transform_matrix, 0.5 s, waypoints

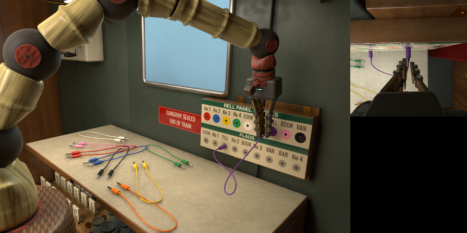R 779 -91 224, 20 7 -98, 35 -94 0, 10. Base. Camera 156 -710 486, 43 87 -25, 90 -44 1
matrix: 0.917 0.345 0.200 0.779 0.337 -0.939 0.074 -0.091 0.214 0.000 -0.977 0.224; gripper: 0.010
base: 0.000 0.000 0.000

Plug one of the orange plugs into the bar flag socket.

matrix: 0.916 0.344 0.205 0.778 0.336 -0.939 0.074 -0.091 0.218 0.001 -0.976 0.225; gripper: 0.028
